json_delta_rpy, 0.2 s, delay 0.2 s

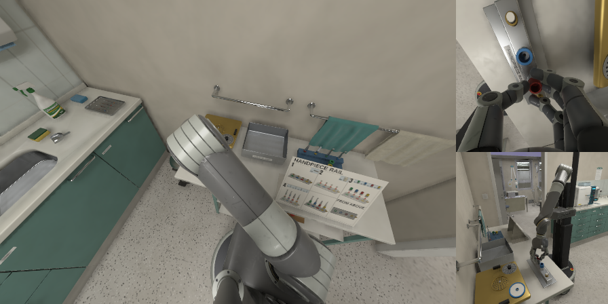R 444 432 89, 9 -3 -100, 94 -33 10, 20, tips 0 -16 175, 30 4 173, 0 28 180, -30 4 174. Base. Camera 8 181 903, 54 19 -82, 33 -95 0

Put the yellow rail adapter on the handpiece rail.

{"arm": {"position": {"x": 0.1, "y": -0.3, "z": 0.1}, "rotation": {"roll": 0.0, "pitch": 0.0, "yaw": -3.0}, "grip": 0.03, "thumb": {"thumb_x": 0.0, "thumb_y": -1.1, "thumb_z": 1.1}, "middle": {"middle_x": 0.0, "middle_y": 4.4, "middle_z": 2.0}}}
